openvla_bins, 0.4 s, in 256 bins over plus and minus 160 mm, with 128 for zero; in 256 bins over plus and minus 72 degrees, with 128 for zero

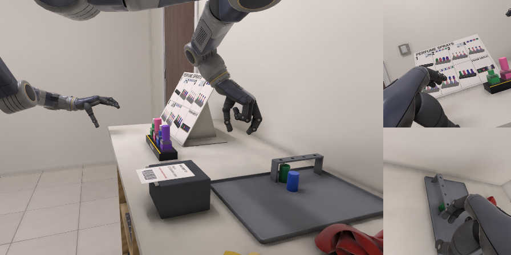R 134 2 730, -1 97 25, 95 9 -31, 39, tips 15 20 124, 24 74 126, 6 74 125, -10 40 66, -22 39 60. L -365 -53 1130, 73 69 1, -68 72 -16, 96, tips 15 12 123, 21 -106 124, 4 -106 125, -13 -107 122, -28 -104 102. Base. Camera 1149, 1 -97 -24

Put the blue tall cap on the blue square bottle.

190 145 74 128 142 132 103 128 128 128 128 128 128 128 128 128 128 128 128 128 128 128 128 128 128 128 128 128 255 128 128 128 128 128 128 128 128 128 128 128 128 128 128 128 128 128 128
